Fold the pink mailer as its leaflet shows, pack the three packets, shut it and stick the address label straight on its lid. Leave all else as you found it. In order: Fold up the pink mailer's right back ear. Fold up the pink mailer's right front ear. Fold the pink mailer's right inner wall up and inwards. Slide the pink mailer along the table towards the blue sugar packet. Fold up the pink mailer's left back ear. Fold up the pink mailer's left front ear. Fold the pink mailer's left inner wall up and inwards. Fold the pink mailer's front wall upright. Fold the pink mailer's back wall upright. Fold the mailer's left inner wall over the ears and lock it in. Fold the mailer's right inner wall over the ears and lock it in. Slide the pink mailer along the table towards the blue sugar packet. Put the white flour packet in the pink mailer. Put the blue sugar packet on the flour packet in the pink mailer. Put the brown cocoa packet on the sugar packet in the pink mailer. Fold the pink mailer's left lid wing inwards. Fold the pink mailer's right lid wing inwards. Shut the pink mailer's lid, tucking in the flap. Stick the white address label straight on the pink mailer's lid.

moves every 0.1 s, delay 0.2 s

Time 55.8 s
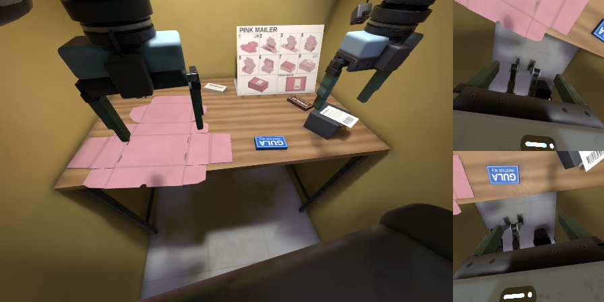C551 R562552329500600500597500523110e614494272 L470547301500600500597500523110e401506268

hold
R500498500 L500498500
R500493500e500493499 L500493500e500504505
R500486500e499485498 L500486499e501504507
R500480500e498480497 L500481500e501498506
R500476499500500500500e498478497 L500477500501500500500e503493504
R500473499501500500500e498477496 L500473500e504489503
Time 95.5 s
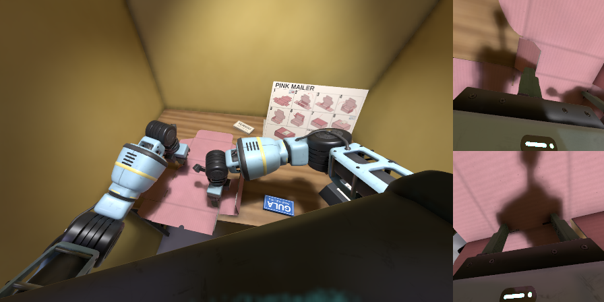C551 R488654320499600500524500597085e563579317 L448640353504598520598500480000e418603271

L467506464497500501500
L465507466497500501500
L464508467496500500500
L464507468496500500500
L464507467497500501500
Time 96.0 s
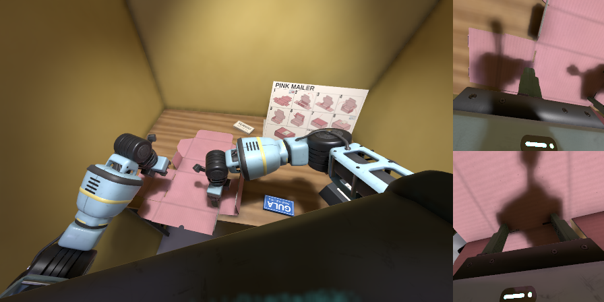C551 R488654320499600500524500597085e563579317 L434637336504598521598500480000e403610255

L464507467497500501500
L464507468497500500500
L472505476498500500500
L487503489
hold
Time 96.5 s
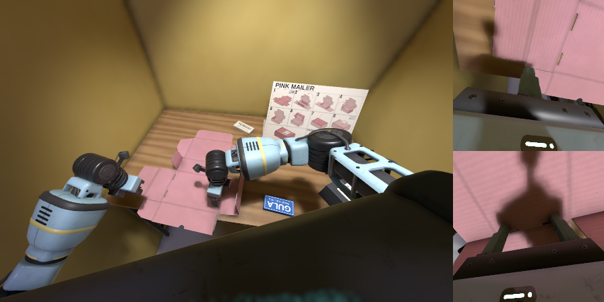C551 R488654320499600500524500597085e563579317 L411641316503599516598500480000e389611237

hold
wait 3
L500501501
hold
hold
L501520501492501502500
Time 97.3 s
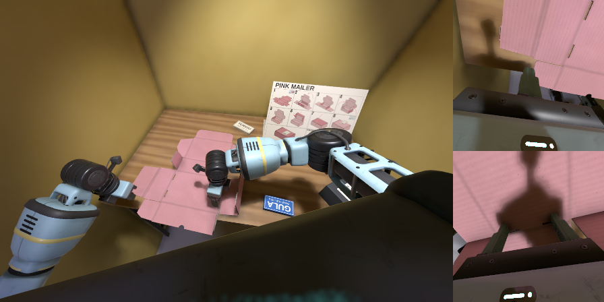C551 R488654320499600500524500597085e563579317 L408642313503599515598500480000e387610234

L503537501485501503500
L503532501489501502500
L502518500496500501500
L504508499499500501500
L506503499
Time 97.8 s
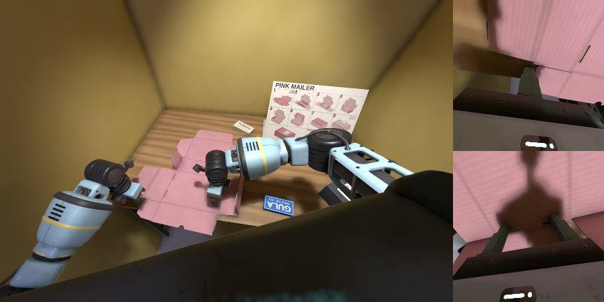C551 R488654319499600500524500597085e563579317 L409653313500600500598500479000e390611239

L505498500
L504494500
L506485500504500498500
L510478500507500498500
L515476499508500498500
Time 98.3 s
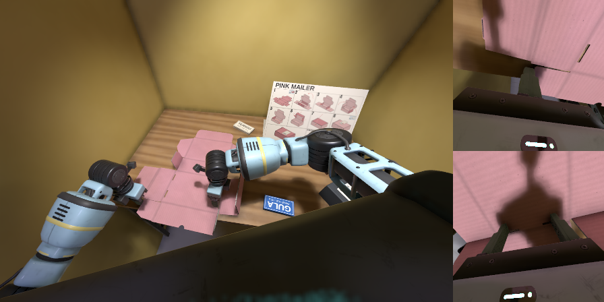C551 R488654320499600500524500597085e563579317 L410653313499600500598501479000e391612239

L520479498508501497500
L524485497507501497500e500503494
L528492496505501498500e499501498
L532500495501501498500e501500502
L529504496499500499500e506501505
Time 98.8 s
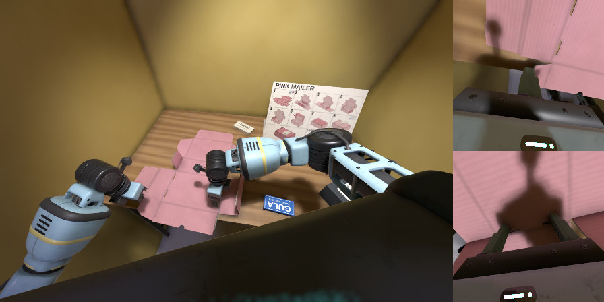C551 R488654320499600500524500597085e564579317 L418641311502599515598502479000e390612236

L527506496497500500500e506500508
L526510495496500500500e505499510
L523514496495500500500e508502510
L520519496493500501500
L517522497492500501500
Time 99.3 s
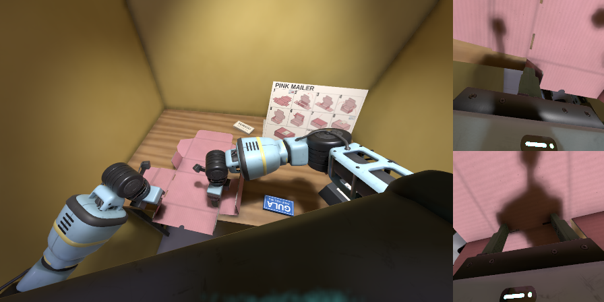C551 R488654320499600500524500597085e563579317 L433644308502599511598501479000e392612239

L513518498494500501500
L507491500504500499500e491493501
L501463502514500497500e477487495
L496458512515500497500
L494471522511500497500
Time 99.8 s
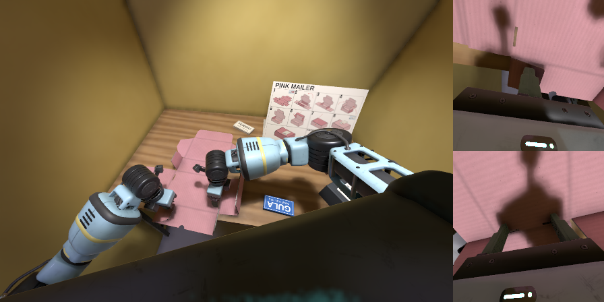C551 R488654320499600500524500597085e563579317 L440647307501600509598501479000e395613242

L488487535
L481500542500500500500
L470505537
L460506529498500500500
L452506523498500501500
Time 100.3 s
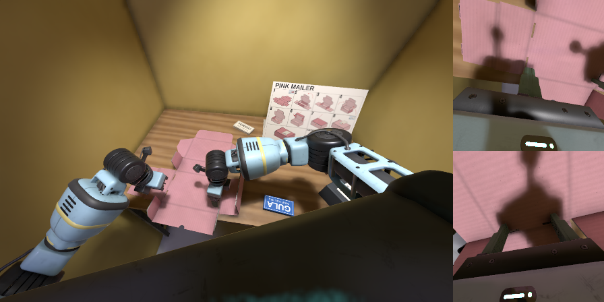C551 R488654320499600500524500597085e563579317 L433637323504598521598500479000e391608248

L451506521498500501500
L450506521498500500500
L450506521498500500500
L451506520498500501500
L454506519498500501500
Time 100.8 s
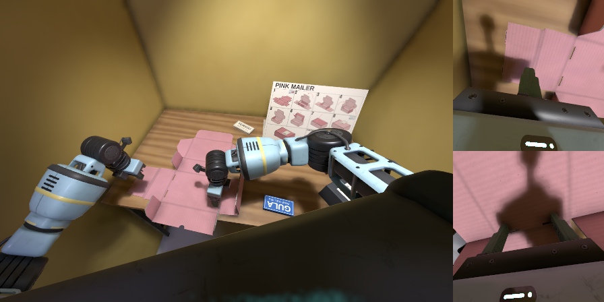C551 R488654320499600500524500597085e563579317 L407640335504599517598500479000e386600252

L471504512
L491501504
hold
hold
L501520500492499502500
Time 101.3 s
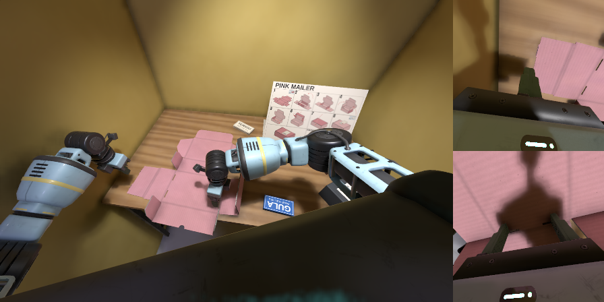C551 R488654320499600500524500597085e563579317 L392642342503599514598500479000e384595257

L501537499485499503500
L502533500489499502500
L502519500496500501500
L504509499
L507503499
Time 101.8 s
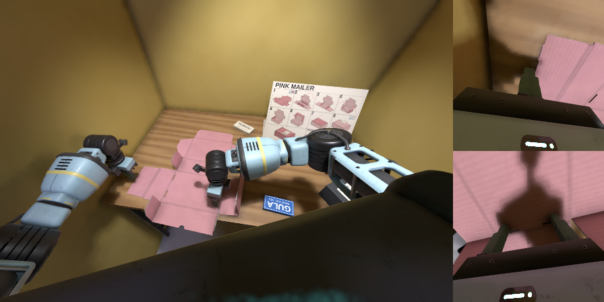C551 R488654319499600500524500597085e563579317 L392654341500600500598500480000e391594263

L505499500
L503495500
L506486500503500499500
L509478500507500498500
L514476499509500498500
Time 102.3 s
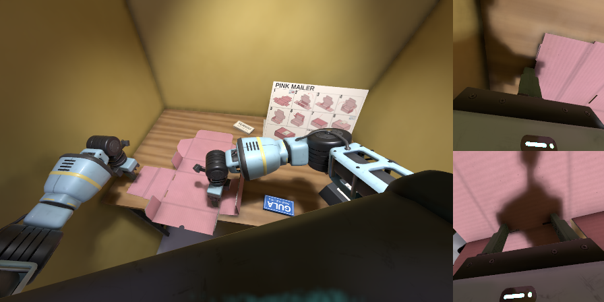C551 R488654320499600500524500597085e563579317 L393653341499600501598501480000e392595263

L519477498509501497500
L523481497507501497500
L527486496506501497500
L531495495
L533503495
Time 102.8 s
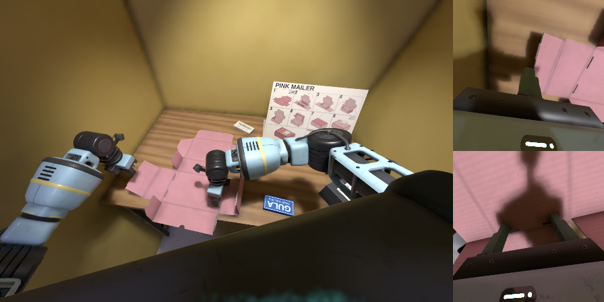C551 R488654320499600500524500597085e564579318 L400640340501599516598502480000e386597256

L530506496499500499500
L527507496498500500500e508504504
L527510496496500500500
L525512496495500500500
L522516497494500501500
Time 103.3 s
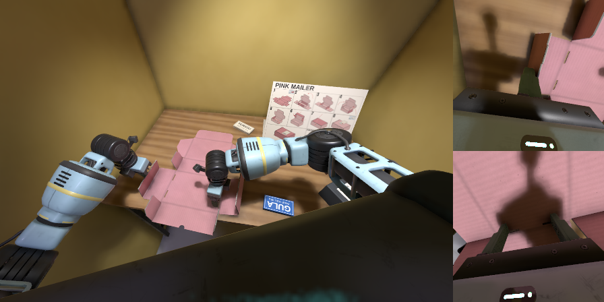C551 R488654320499600500524500597085e563579317 L415641336502599516598501479000e389601255

L519520497493500501500
L517522498492500501500
L515518498493500501500
L509493499503500499500
L502466501513500497500
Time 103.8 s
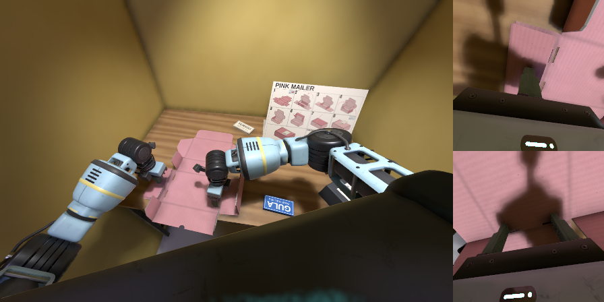C551 R488654320499600500524500597085e563579317 L426651334500600503598500479000e397603260

L497454501518500497500
L497456501518500497518
L496469502512500496500
L495483503505500496538
L494492503500500496500
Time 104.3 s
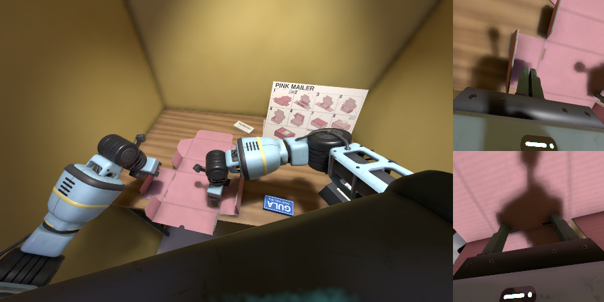C551 R488654320499600500524500597085e563579317 L426632334505596527598500479010e391603254

L495495502498500497532
L495497501497500497500
L495498502496500496532
L495498502496500496500
L494498502497500497533
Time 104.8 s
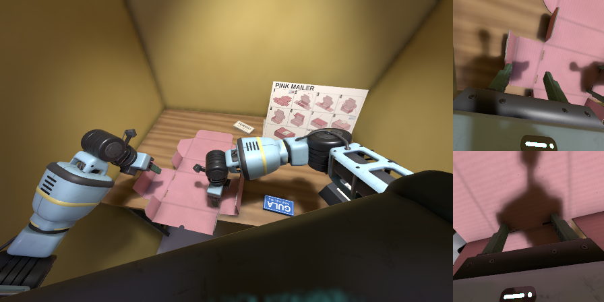C551 R488654320499600500524500597085e563579317 L424628335512596526598493480070e389602253

L494499502497500497500
L495499502497500497500
L497499501
L499500501
hold
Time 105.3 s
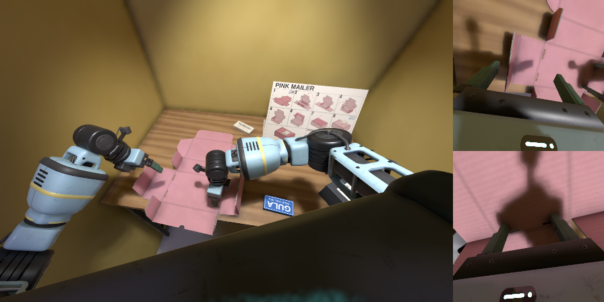C551 R488654320499600500524500597085e563579317 L421627335518596521597486480110e388600255

hold
L504522500494501497500
L508543498489502495500
L510552498486503497500
L509547499486503501500
L507535499489502502500
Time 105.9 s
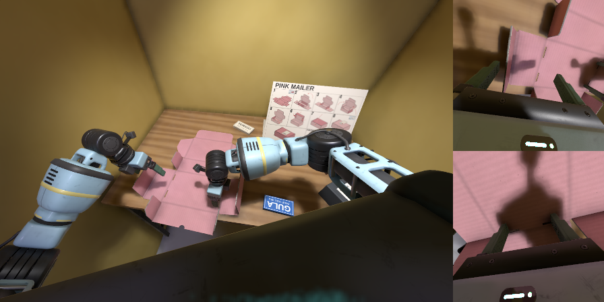C551 R488654320499600500524500597085e563579317 L422636335521597512596481480110e391602256

L505521499494501501500
L505509500
L507504500
L507501499
L507497499
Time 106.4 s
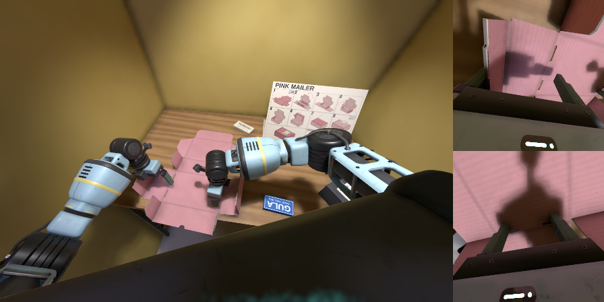C551 R488654320499600500524500597085e563579318 L425651334520598496596480480110e398602261

L505487500503500495500
L506478500506499491500
L509474499507498490500
L513475498506498490500
L516476498506498490500
